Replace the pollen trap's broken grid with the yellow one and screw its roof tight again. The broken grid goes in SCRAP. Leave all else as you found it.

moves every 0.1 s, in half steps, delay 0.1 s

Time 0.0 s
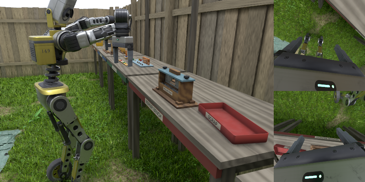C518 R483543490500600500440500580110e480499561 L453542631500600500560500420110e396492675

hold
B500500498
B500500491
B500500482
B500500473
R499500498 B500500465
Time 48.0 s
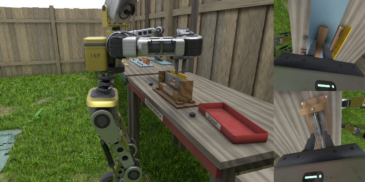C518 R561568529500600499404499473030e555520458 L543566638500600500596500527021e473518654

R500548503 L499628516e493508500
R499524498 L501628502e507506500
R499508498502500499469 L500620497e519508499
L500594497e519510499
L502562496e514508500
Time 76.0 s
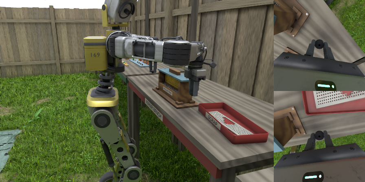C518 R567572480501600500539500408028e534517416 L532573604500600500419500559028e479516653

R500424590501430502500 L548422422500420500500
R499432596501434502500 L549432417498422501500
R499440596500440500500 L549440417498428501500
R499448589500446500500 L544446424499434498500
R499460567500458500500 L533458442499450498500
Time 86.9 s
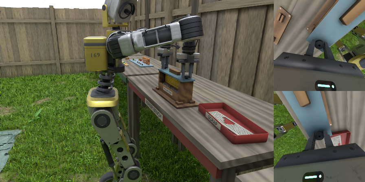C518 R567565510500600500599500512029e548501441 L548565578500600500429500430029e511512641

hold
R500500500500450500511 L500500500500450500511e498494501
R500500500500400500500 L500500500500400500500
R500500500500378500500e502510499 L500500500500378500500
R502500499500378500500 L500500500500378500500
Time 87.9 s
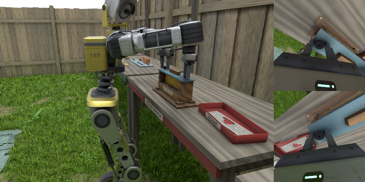C518 R567564510500600500488500599040e549505440 L548565578500600500570500429040e511510640

R500500500500378500500e502508499 L500500500500376500500e497492500
R500500500500378500500 L500500500500378500500
R500500500500376500500 L500500500500378500500
R500502500500376500500e502506503 L500500500500376500500
R500500500500378500500 L500500500500376500500
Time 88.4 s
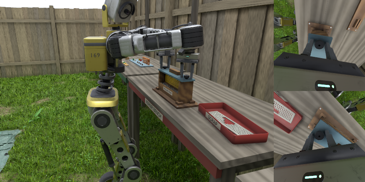C518 R567564510500600500405500532040e549508440 L548564578500600500595500532040e511509640

R500500500499378498500 L500500500500378500500e499490498
R500500500500376500500 L500500500500378500500
R500500500500376500500 L500500500502376499500
R500500500502376499500e500504500 L499500498500376500500
R500500500500378500500 L500500500500378500500e499490498
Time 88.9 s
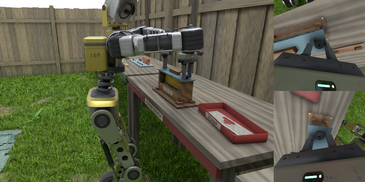C518 R567565510500600500438500421040e550511440 L548565578500600500501500600040e511507640

R500500500500378500500 L500500500500378500500
R500500500500376500500 L500500500500376500500
R500500500500384500500e501504502 L500500500500384500500
R500500500500426500500 L500500500500426500500
R500500500500472500460 L500500500500472500460
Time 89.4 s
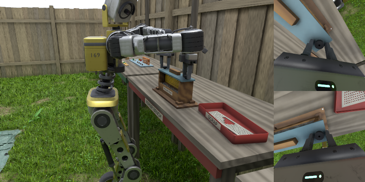C518 R567564510500600500531500405040e550512440 L548564578500600500417500556040e511505640

hold
R500500500
hold
R500500500500508500500 L500500500500510500500
R500500500500550500500 L500500500500550500500
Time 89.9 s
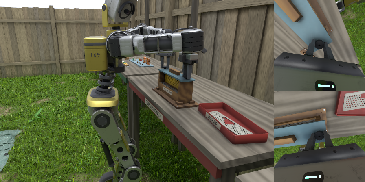C518 R567565510500600500532500405028e550512440 L548565578500600500417500555029e511505640

R500500500500596500500 L500500500500596500500e500500500
R500500500500618500500 L500500500500618500500
R500500500500622500500e498490497 L500500500500622500500
R500500500500624500500 L500500500500622500500
R500500500500624500500 L500500500500624500500
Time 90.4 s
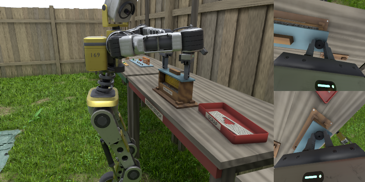C518 R567565510500600500437500422028e550510440 L548565578500600500503500600029e511507640

R500500500500624500500e498490501 L500500500500624500500e500502503
R500500500500624500500 L500500500500624500500
R500500500500622500500 L500500500500624500500
R500500500500622500500e500492503 L500500500500622500500
R500500500500624500500 L500500500500622500500
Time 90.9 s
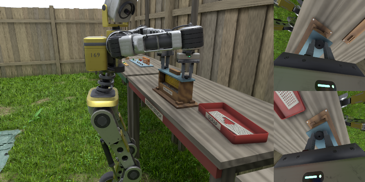C518 R567565510500600500403500523028e550509440 L548565578500600500591500541029e511509640

R500500500500624500500 L500500500500624500500e500500500
R500500500500624500500e498488501 L500500500500624500500
R500500500500624500500 L500500500500624500500
R500500500500622500500 L500500500500624500500
R500500500500622500500e498488501 L500500500500622500500
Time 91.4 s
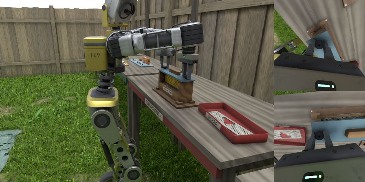C518 R567565510500600500479500598028e549506440 L548565578500600500576500435029e511510640

R500500500500624500500 L500500500500622500500
R500500500500624500500 L500500500500624500500e500502500
R500500500500624500500e498484504 L500500500500624500500
R500500500500624500500 L500500500500624500500
R500500500500622500500 L500500500500624500500
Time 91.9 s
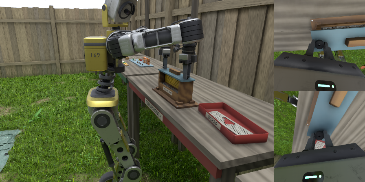C518 R567565510500600500572500570028e549503441 L548565578500600500486500401029e511511640

R500500500500614500500 L500500500500614500500
R500500500500574500500 L500500500500572500500
L500500500500528500500
R500500500500506500500
hold
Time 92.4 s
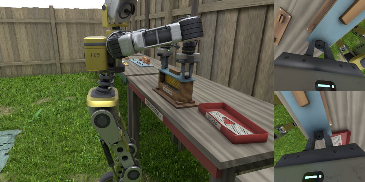C518 R567565510500600500599500511028e549502441 L548565578500600500428500431029e512513641

hold
R500500500501450502512e499498498 L500500500500450500511e498492501
R500500500501400502500 L500500500500400500500
R500500500500378500500 L500500500500378500500
R500500500500376500500 L500500500500378500500e498492501
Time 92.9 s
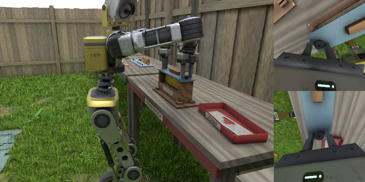C518 R567565510500600500584500554040e549502441 L548565578500600500466500406040e511512640

R500500500500376500500 L500500500500378500500
R500500500500378500500e500508497 L500500500500376500500
R500500500500378500500 L500500500500376500500
R500500500500376500500 L500500500499378498500e499494498
R500500500500376500500 L500500500499378498500
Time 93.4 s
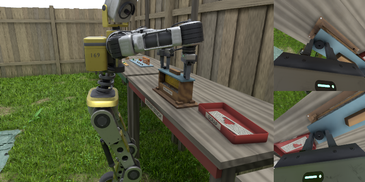C518 R567565510500600500488500599040e549506440 L548565578500600500570500429040e512511640

R500500500500376500500e500506497 L500500500500376500500
R500500500500378500500 L500500500500376500500
R500500500500378500500 L500500500500378500500e500490497
R500502500500376500500 L500500500500378500500
R500500500500376500500e501504502 L500498500500376500500
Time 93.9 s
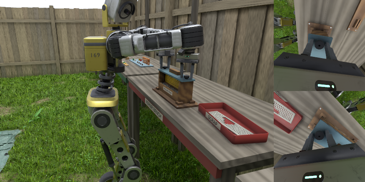C518 R567565510500600500402500522040e550509440 L548565578500600500591500542040e511508640

R500500500500378500500 L500500500500376500500
R500500500500378500500 L500500500500376500500
R500502500500376500500e500508497 L500500500500378500500e497490500
R500500500502376499500 L500500500500378500500
R500498500500376500500 L500500500500376500500
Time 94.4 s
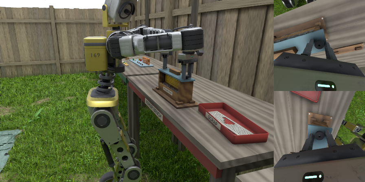C518 R567565510500600500430500429040e550510440 L548565578500600500513500599040e511507640

R500500500500378500500e501504502 L500500500500376500500
R500500500500378500500 L500500500500378500500
R500500500500384500500 L500500500500386500500
R500500500500426500500 L500500500500426500500e499490498
R500500500500472500460 L500500500500472500460
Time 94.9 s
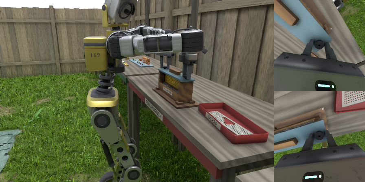C518 R567565510500600500528500404040e550512440 L548565578500600499419500559040e511506640

hold
hold
hold
R500500500500508500500 L500500500500508500500
R500500500500550500500 L500500500500550500500
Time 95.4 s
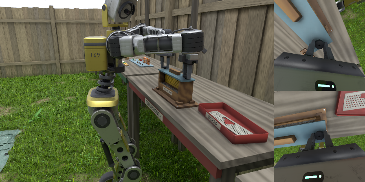C518 R567565510500600500531500405029e550512440 L548565578500600499418500557028e510505640

R500500500500596500500e498488497 L500500500500594500500
R500500500500618500500 L500500500500618500500
R500500500500622500500 L500500500500622500500
R500500500500624500500 L500500500502624499500e503504498
R500500500500624500500 L500500500502624499500
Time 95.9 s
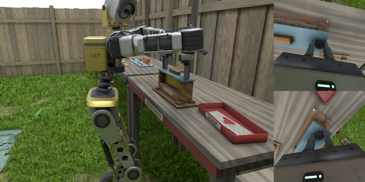C518 R567565510500600500437500423029e550511440 L548565578500600500503500600028e511507640

R500500500500624500500e500490503 L500500500500624500500
R500500500500622500500 L500500500500622500500
R500500500500622500500 L498500501500622500500
R500500500500624500500e498490501 L500500500500624500500e500504503
R500500500500624500500 L500500500500624500500
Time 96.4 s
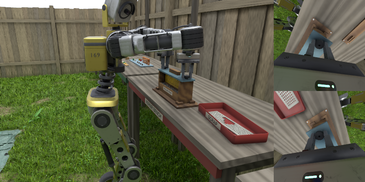C518 R567565510500600500403500523029e550509440 L548565578500600500591500541028e511509640

R500500500500624500500 L500500500500624500500
R500500500500624500500e500488503 L500500500500624500500e498502501
R500500500500624500500 L500500500500622500500
R500500500500622500500 L500500500500622500500
R500500500500622500500e498488501 L500500500500624500500
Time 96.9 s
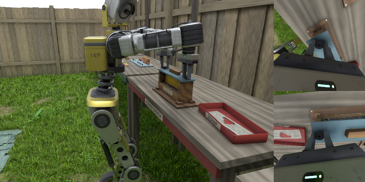C518 R567565510500600500468500595029e549507440 L548565578500600500583500445028e511510640

R500500500500624500500 L500500500500624500500
R500500500500624500500 L500500500500624500500e500502500
R500500500500624500500 L500500500500622500500
R500500500501624502500e498486504 L500500500500622500500
R500500500501622502500 L500500500500624500500
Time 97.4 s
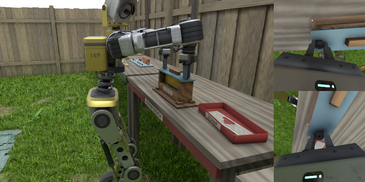C518 R567565510500600500579500561029e549503441 L547565578500600500476500403028e511512640

R500500500500614500500 L500500500500616500500e500500500
R500500500500574500500 L500500500500574500500
L500500500500528500500
hold
R500500500500500500500
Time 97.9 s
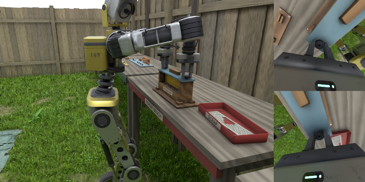C518 R567565510500600500599500511029e549501441 L548565578500600500428500431028e511512641

R500500500500492500511 L500500500500492500512
R500500500500450500500 L500500500500450500500
R500500500500406500500 L500500500500404500500
R500500500500382500500e502510499 L500500500500382500500
R500502500500378500500 L500500500498378501500e499492498
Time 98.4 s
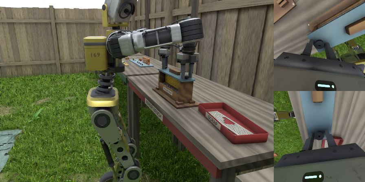C518 R567565510500600500578500563040e549503441 L547565578500600500477500403040e511512641

R500500500500376500500 L500500500500378500500
R500500500500376500500 L500500500500376500500
R502500499500378500500e500506497 L500500500500376500500
R500500500500378500500 L500500500500376500500
R500500500500376500500 L500500500500378500500e500488497
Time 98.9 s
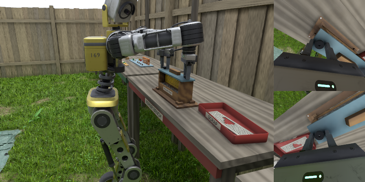C518 R567565510500600500488500599040e549506440 L548565578500600500570500429040e511511640

R500500500500376500500 L500500500500378500500
R500500500500378500500 L500500500500376500500
R500500500500378500500e501504502 L500500500500376500500
R500500500500376500500 L500500500500378500500
R500500500500376500500 L500500500499378498500e497492500
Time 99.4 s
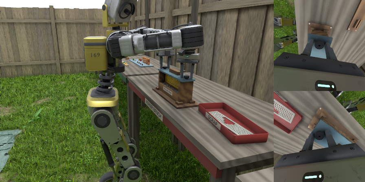C518 R567565510500600500402500522040e550509440 L548565578500600500591500542040e511509640

R500502500500376500500 L500500500500376500500
R500500500500378500500 L500500500500376500500
R500500500500378500500e501506502 L500500500500378500500
R500500500502376499500 L500500500500378500500e499490498
R500500500502376499500 L500500500500376500500
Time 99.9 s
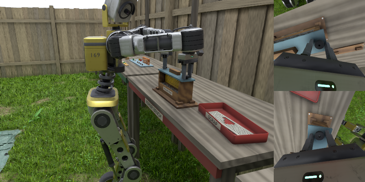C518 R567565510499600500430499429040e550511440 L547565578500600500513500599040e511508640

R500500500500378500500 L500500500500376500500
R500500500500378500500e500500500 L500500500500378500500
R500500500500384500500 L500500500501386502500e500486497
R500500500500426500500 L500500500501426502500
R500500500502472499460 L500500500500472500460
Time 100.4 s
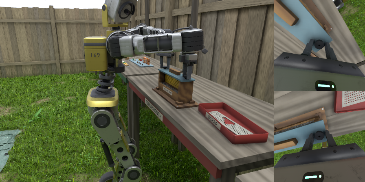C518 R567565510499600500528500404040e550512440 L547565578500600500419500559040e511505640

L500500500
L500500500500500500500
hold
R500500500500508500500 L500500500500508500500
R500500500500550500500 L500500500500550500500
R500500500500596500500 L500500500500596500500
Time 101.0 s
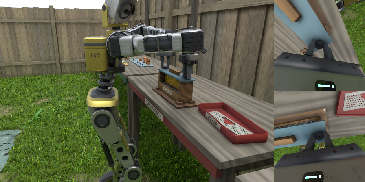C518 R567565510500600500527500404028e550512440 L548565578500600500420500560029e511505640

R500500500500618500500 L500500500500618500500
R500500500500622500500e500488503 L500500500500622500500
R500500500500624500500 L500500500500624500500
R500500500500624500500 L500500500500624500500e498502504
R500500500500624500500 L500500500500622500500
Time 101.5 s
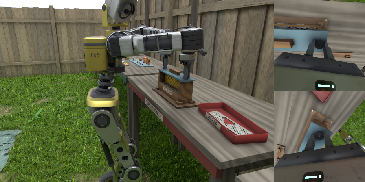C518 R567565510500600500437500423028e550510440 L548565578500600500503500600029e511507640

R500500500500622500500 L498500501500622500500
R500500500500622500500e500490503 L498500501500624500500
R500500500501624502500 L498500501500624500500
R500500500501624502500 L500500500500624500500e500502500
R500500500500624500500 L500500500500624500500
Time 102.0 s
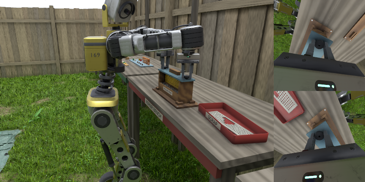C518 R567565510500600500406500534028e550509440 L548565578500600500595500530029e511509640

R500500500501624502500e498488501 L500500500500622500500
R500500500501624502500 L501500502500622500500
R500500500500622500500 L501500502500624500500
R500500500500622500500e498490501 L501500502500624500500e498500501
R500500500500624500500 L500500500500622500500
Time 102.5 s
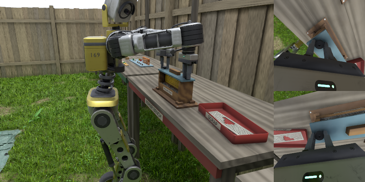C518 R567565510500600500479500598028e549507440 L548565578500600500576500435029e511511640

R500500500500624500500 L500500500500622500500
R500500500500624500500e497486500 L500500500500624500500
R500500500500624500500 L500500500500624500500
R500500500500622500500 L500500500500624500500e500502500
R500500500500614500500 L500500500500616500500
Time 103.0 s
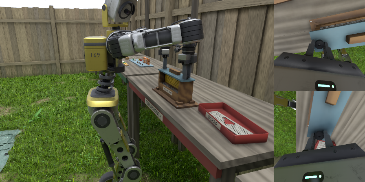C518 R567565510500600500585500552028e549503441 L547565578500600500465500406029e511512641

R500500500500574500500 L500500500500574500500
R500500500500530500500
L500500500500506500500
hold
hold
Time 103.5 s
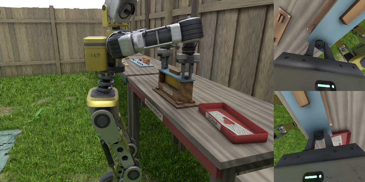C518 R567565510500600500599500512028e549503441 L548565578500600500428500430029e511512641

R500500500500452500512e499498498 L500500500500452500511
R500500500500402500500 L500500500500402500500
R500500500500380500500 L500500500500378500500e500490497
R502500499500378500500 L500500500500378500500
R500500500500376500500e502508499 L500500500500378500500
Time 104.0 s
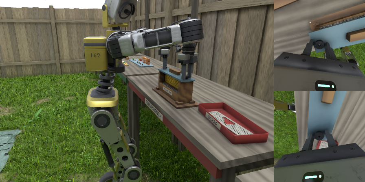C518 R567565510500600500570500571040e549504441 L548565578500600500488500401040e511511641

R500500500500376500500 L500500500500376500500
R500500500500376500500 L500500500500376500500
R500500500500386500500 L500500500500386500500
R500500500500428500500 L500500500500428500500e498494501
R500500500500472500460 L500500500500472500460
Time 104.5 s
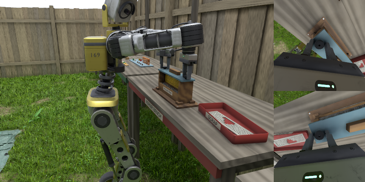C518 R567565510500600500469500595040e549507440 L548565578500600500582500443040e511510640

hold
hold
hold
R500500500500508500500 L500500500500508500500
R500500500500550500500e498490501 L500500500500550500500
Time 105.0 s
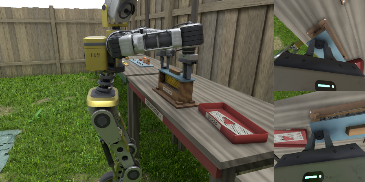C518 R567565510500600500467500595028e549507440 L548565578500600500583500445028e511510640

R500500500500596500500 L500500500500596500500
R500500500500620500500 L500500500500620500500
R500500500500626500500e498488501 L500500500500626500500e500502500
R501500502500628500500 L498500501500628500500
R501500502500628500500 L498500501500626500500
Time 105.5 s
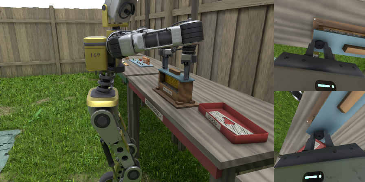C518 R567565510500600499562500579029e549504440 L548565578500600500499500400029e511511641

R500500503500626500500e498486504 L500500500500626500500
R501500502502618499500 L502500499500618500500e502500499
R501500502502578499500 L500500500500576500500
L500500500500534500500
R503500500500510500500
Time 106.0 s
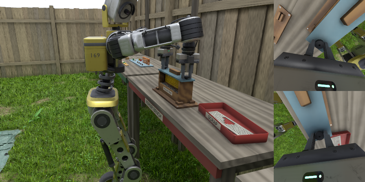C518 R566565510500600500599500513029e548502441 L547565578500600500429500429029e511512641

hold
hold
R503500500500502500521 L499500498500502500521
hold
hold
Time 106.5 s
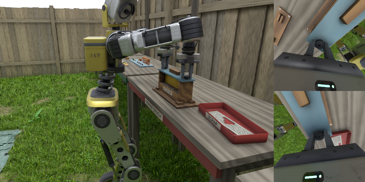C518 R567565510500600500599500512050e549502441 L548565578500600500428500430029e511512641

hold
hold
hold
R500490500 L501490502
R500470500 L501470502
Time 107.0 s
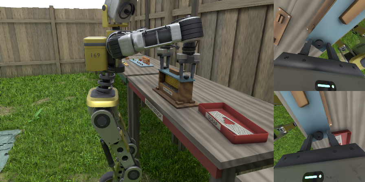C518 R567565510500600500599500511050e549502441 L547564578500600500428500431050e511512641

R489446488 L486446505
R472426468 L462426512
R456420448 L436422521
R445430433e451470434 L418430526
R449448435 L422448525
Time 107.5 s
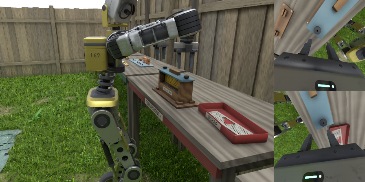C518 R560549502500600500599500511050e544496434 L538549581500600500428500431050e506507643

R461464452 L443464520
R478480472 L466482511
L486494505
R499500498
hold
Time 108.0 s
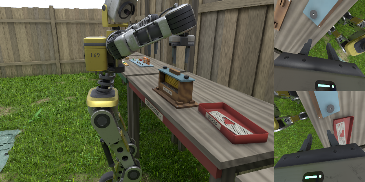C518 R553542493500600500599500511050e535494424 L527542585500600500428500431050e496506647

hold
R500500500 L500500500
hold
hold
hold
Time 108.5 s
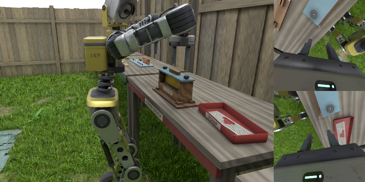C518 R553542493500600500599500511050e535494424 L527542585500600500428500431050e496506647

hold
